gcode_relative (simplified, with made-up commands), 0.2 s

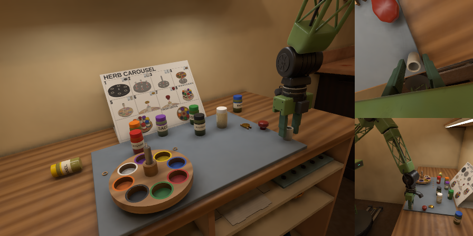R 873 -284 31, 0 0 -100, -14 -99 0, 41. Base. Camera 512 274 372, 84 -37 -39, -44 -89 -11

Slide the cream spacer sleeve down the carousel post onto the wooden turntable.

G91 G1 X-0.1 Y0.1 Z0.0 A-0.4 B-0.3 C0.0 S22.3
